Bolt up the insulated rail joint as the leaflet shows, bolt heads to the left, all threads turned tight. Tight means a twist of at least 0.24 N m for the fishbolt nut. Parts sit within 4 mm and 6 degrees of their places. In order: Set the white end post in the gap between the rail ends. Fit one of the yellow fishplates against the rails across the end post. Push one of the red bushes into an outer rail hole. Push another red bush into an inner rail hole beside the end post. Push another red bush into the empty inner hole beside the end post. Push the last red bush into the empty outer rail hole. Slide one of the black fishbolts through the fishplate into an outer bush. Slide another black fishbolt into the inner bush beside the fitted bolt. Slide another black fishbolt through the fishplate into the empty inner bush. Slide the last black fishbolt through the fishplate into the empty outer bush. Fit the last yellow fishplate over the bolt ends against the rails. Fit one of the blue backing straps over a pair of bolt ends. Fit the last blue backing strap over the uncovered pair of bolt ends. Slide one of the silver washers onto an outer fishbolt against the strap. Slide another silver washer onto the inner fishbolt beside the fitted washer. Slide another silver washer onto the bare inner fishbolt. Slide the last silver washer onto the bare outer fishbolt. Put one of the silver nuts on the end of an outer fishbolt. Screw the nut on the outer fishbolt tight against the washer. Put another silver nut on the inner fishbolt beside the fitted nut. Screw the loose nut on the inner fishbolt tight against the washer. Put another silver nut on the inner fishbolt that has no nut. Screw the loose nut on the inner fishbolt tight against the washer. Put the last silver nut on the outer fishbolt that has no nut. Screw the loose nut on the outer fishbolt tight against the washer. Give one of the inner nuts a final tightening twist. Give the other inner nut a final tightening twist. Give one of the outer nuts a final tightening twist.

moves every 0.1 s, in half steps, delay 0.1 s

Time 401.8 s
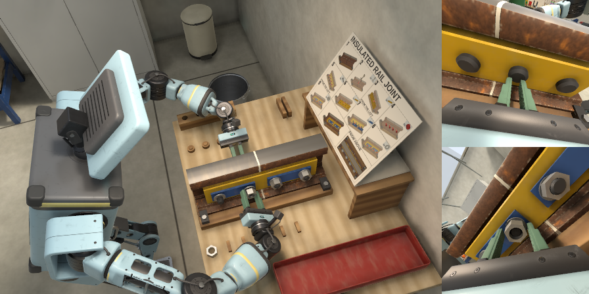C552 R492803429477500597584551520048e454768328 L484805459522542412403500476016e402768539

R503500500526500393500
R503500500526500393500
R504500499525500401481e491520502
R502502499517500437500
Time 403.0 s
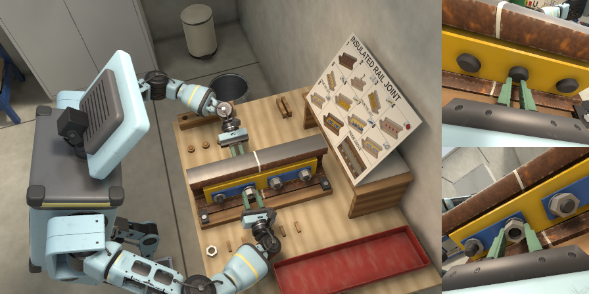C552 R492804429477500597591535522035e454769329 L484804459522542412403500476016e402768539

R496498498474500610500
R497496500473500612500
R497496500475500605507e512474508
R499498498484500567500
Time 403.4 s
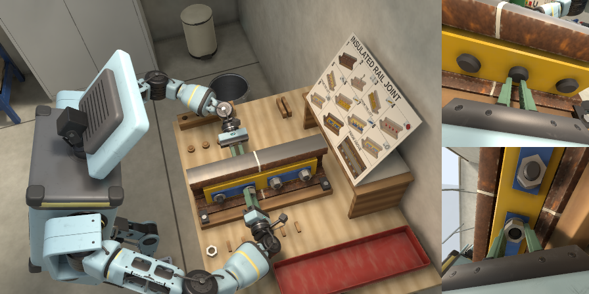C552 R492803429477501597536593508035e456764330 L484804459522542412403500476016e402767539

R499498498497500518513
R499500498511500461500
R502502499521500415500
R502504499524502397500e492520494
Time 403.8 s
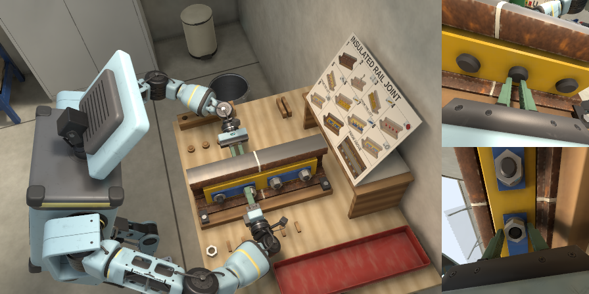C552 R491803429476500597521598505049e456763330 L484804459522542412403500476016e402768539

R502504499526502393500
R502502499527500391500
R503504497526500393500e490526495
R503502497526500393500
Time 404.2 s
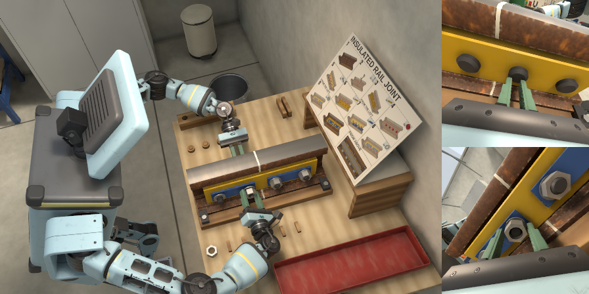C552 R491804429477500597584551520049e454769329 L484804459522542412403500476016e402768539

R502502499527500391500e492524499
R504500499528500393500
R504500499525500401480
R502502499515500439500
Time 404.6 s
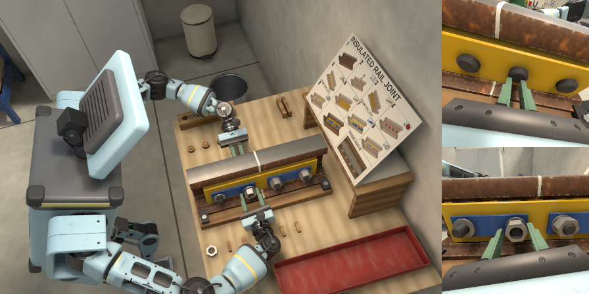C552 R492804429476500597593470523049e452774329 L484804459522542412403500476016e402768539

R500500500504500483500
R494502500490500540500e506486498
R493502498480500587500
R493500498474500607492
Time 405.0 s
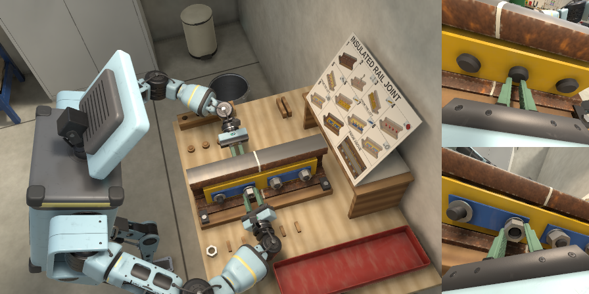C552 R493804429477500597587455521036e452775329 L484804459522542412403500476016e402768539

R493498498473500612500e510472499
R494498500473500612500
R494496500473500612500
R496496498473500612500e511472504
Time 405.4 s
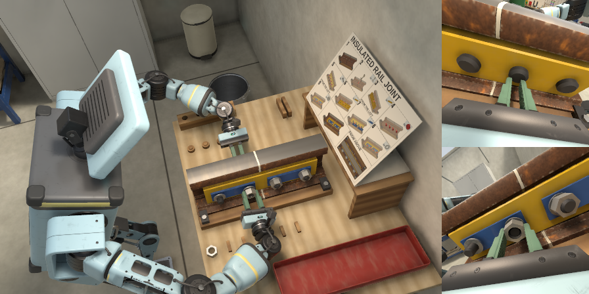C552 R492804429476500597591535522036e454770329 L484804459522542412403500476016e402767539

R497496500474500610500
R497496500474500610500e512470508
R500496500475500602500
R500498500484500564500
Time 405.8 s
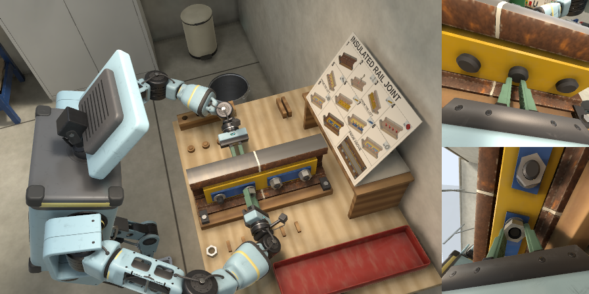C552 R491803429476500597535593508035e456764330 L484804459522542412403500476016e402768539

hold
hold
hold
R500500500501500502514
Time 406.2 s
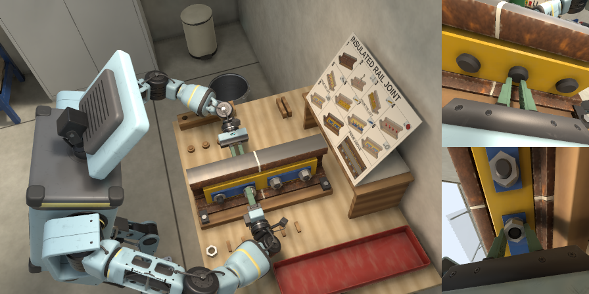C552 R491803429476500597508600502035e457762331 L484804459522542412403500476016e402768539

R500500500503500495500
R500500500511502455500
R502502499520502413500e492516491
R502504496525502395500
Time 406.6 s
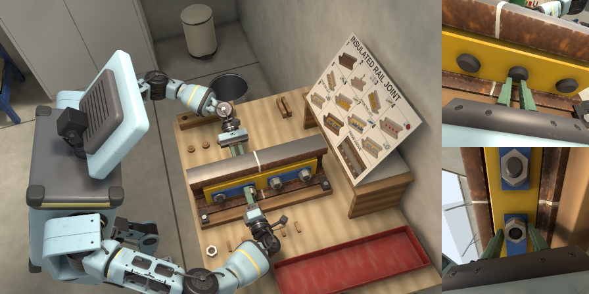C552 R491803429477500597530595507049e456763330 L484804459522542412403500476016e402768539

R503502497527500394500
R503506497526500393500e490524495
R502502499527502391500
R502502499527502391500e490522495
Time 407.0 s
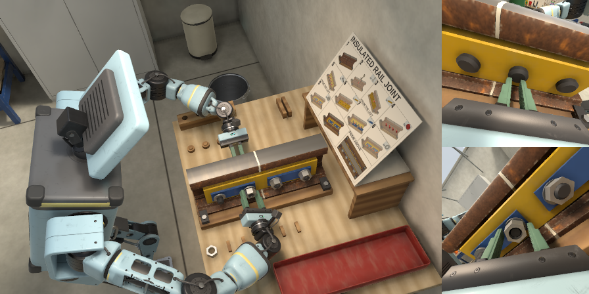C552 R492804429476500597589541521049e454768329 L484804459522542412403500476016e402768539

R502502499526500393500
R503500500526500393500
R504502499525500401480
R503500497517500437500e496510501
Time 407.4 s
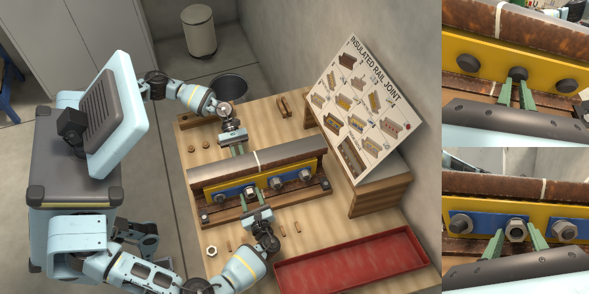C552 R492804430477500597589461522049e452774328 L484804459522542412403500476016e402768539

R500500497504500483500
R496502498489500542500
R493500498479500588500
R493500498474500607492
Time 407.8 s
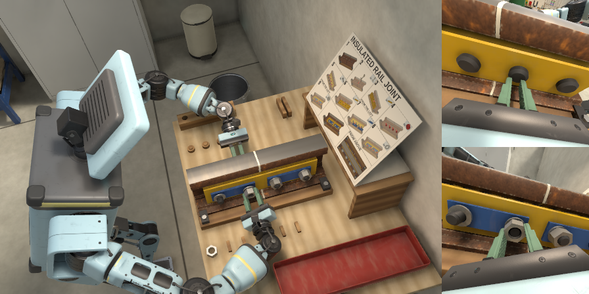C552 R492804429477500597591464522036e452774329 L484804459522542412403500476016e402768539

R493498498474500610500e511472501
R494498500474500610500
R496496498473500612500
R496496498474500613500e511472504
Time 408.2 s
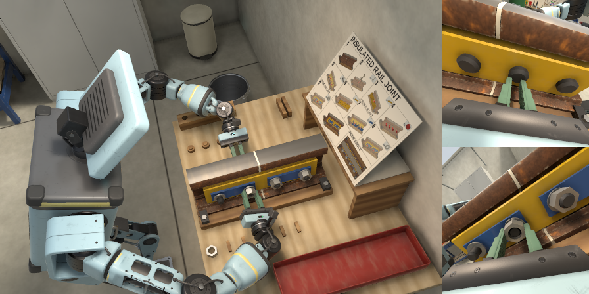C552 R492804429476501597587544521036e454769329 L484804459522542412403500476016e402767539

R497496500476500612500
R499496498474500610500
R500496500475500602507e511474509
R500498500484500564500
